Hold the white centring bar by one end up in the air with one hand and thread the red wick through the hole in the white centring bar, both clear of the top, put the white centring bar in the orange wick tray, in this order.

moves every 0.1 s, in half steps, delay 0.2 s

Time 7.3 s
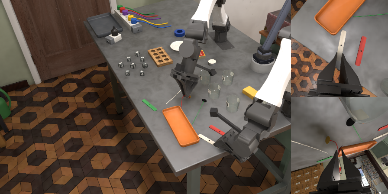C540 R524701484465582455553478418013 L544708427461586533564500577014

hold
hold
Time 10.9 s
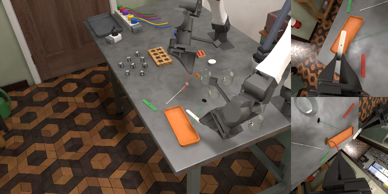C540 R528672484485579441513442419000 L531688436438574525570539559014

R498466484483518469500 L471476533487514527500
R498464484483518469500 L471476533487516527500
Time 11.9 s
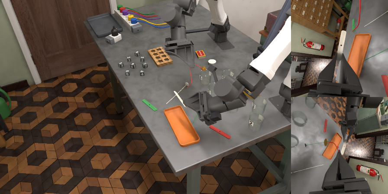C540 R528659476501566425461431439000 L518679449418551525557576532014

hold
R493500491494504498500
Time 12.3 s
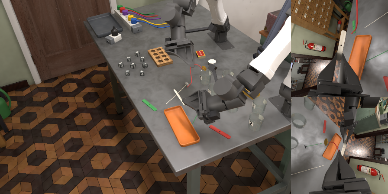C540 R528659476501566425460431440000 L518678449417550526556577531014

R477524467491506496500
R480526470493506495500
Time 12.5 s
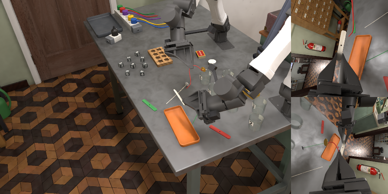C540 R527659474499563422458429443000 L518678449417550526556577531014

R481522477495506496500
R488516487
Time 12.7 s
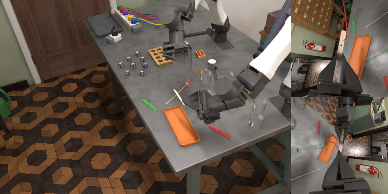C540 R525660470498560420457428446000 L518678449417550526556577531014

R492510492498502499500
hold
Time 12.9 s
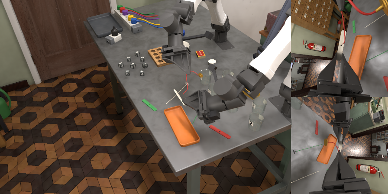C540 R524662469497559419455427448000 L518678449417550526556577531014

hold
hold
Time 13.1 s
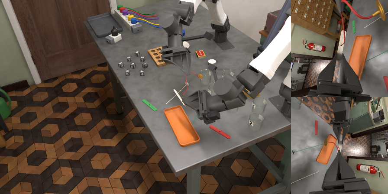C540 R524662468497559419455427449000 L518678449417550526556577531014

R491512496502504501500 L501492509503502503500
R486514497504506502500 L501490509506502502500
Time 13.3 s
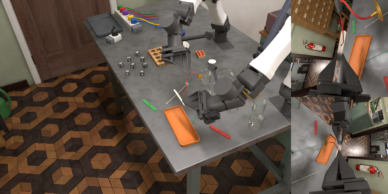C540 R523661468497558419455427449000 L518678449417550526556577531014

L501490509506502502500
L501492507
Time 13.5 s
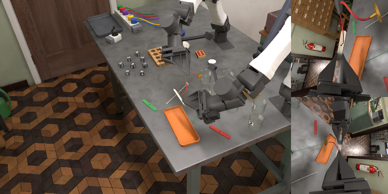C540 R523662468496559419455427449000 L518678450417549527556576532014

hold
hold
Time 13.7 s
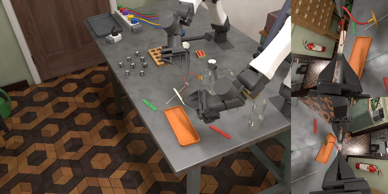C540 R522662468495559420455427449000 L518677450417549527556576533014

R488510497502504501500 L502492510503504503500
R483510499503506503500 L502490512503506503500
R486508498503506503500 L502492510
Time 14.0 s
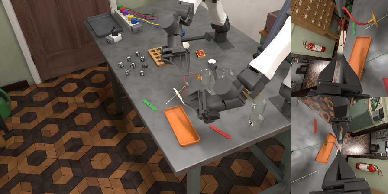C540 R522662468495559420455427449000 L518677450417549528556576533014

R490508498
hold
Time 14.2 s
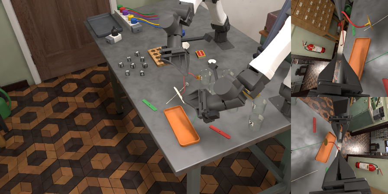C540 R521663468493560420455427449000 L518677451417548529556576533014

hold
R500496494501504509500
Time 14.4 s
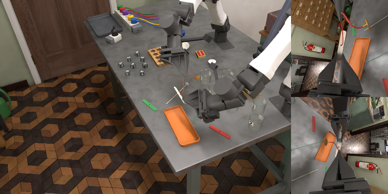C540 R521663468492560420455427449000 L518677451417548529556576533014

R506486490501508520500
R506488490502514527500
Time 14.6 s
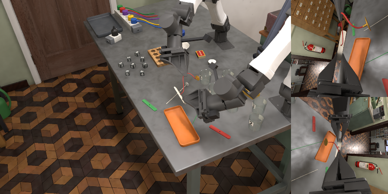C540 R521663468492560420455426449000 L518677451417548529556576533014

R512490492503516529500
R512490492502516531500
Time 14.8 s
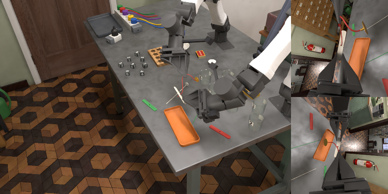C540 R521663467487560421458425450000 L518677451417548529556576533014

R512490492501518533500
R509494493501520535500
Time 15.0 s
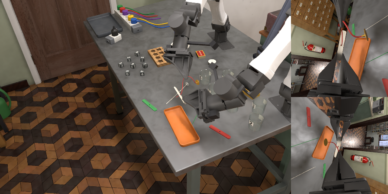C540 R522665466475561425463422450000 L518677451417548529556576533014

R508500492503522534500
R505516489506520533500
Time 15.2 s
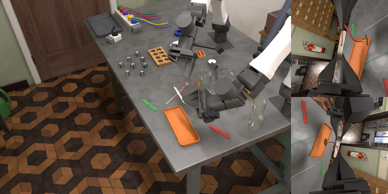C540 R523665465463558427468419451000 L518677451417548529556576533014

R504528484507520529500
R499522480505516524500
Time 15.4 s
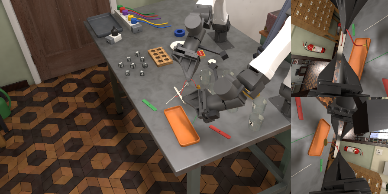C540 R523666464452555432473417452000 L518677451417548529556576533014

R496516479501512518500
R494518478501508513500
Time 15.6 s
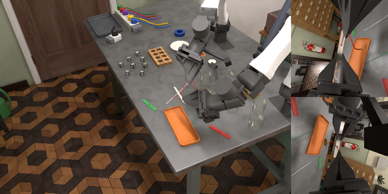C540 R524668463442551436478415452000 L518677451417548529556576533014

R489520480
R487518484503502503500
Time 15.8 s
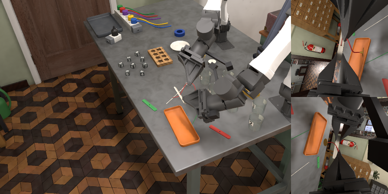C540 R523668461437548438481414453000 L518677451417548529556576533014

R490510487
R492504492
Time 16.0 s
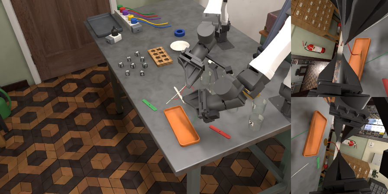C540 R522670461436547440482414452000 L518677451417548529556576533014

hold
hold
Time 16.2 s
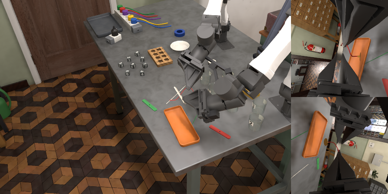C540 R521671460436548440482414452000 L518677451417548529556576533014

R493502495499502502530
hold
